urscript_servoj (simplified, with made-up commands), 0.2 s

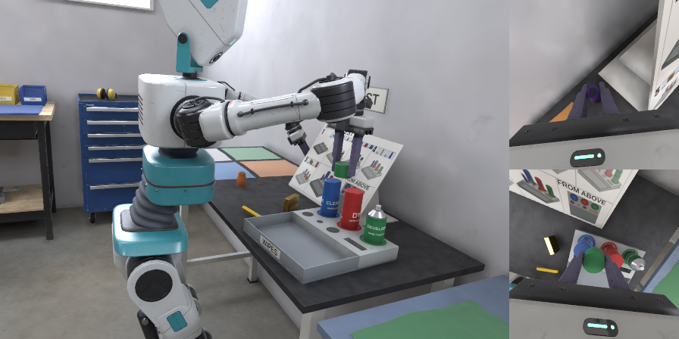R joints 110 37 -97 88 -74 95 33, 499 -192 193, 0 0 -100, 30 -95 0, 49. L joints 93 47 -105 70 -75 44 -16, 679 286 69, 48 -31 -82, -54 -84 0, 26. Torso joints 359. Base. Camera -149 -1114 489, 35 89 -28, 94 -35 8
right: servoj([1.9163, 0.6428, -1.6992, 1.5337, -1.2957, 1.6621, 0.5829])
right: rq_move(157)
left: servoj([1.6189, 0.8287, -1.8310, 1.2231, -1.3019, 0.7761, -0.2727])
left: rq_move(204)
set_torso([0.359])
set_base([0.000, 0.000, 0.0000])

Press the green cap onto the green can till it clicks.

right: servoj([1.9311, 0.7279, -1.7226, 1.5248, -1.3047, 1.6742, 0.5049])
right: rq_move(160)
left: servoj([1.6202, 0.8284, -1.8306, 1.2222, -1.3013, 0.7777, -0.2729])
left: rq_move(208)
set_torso([0.358])
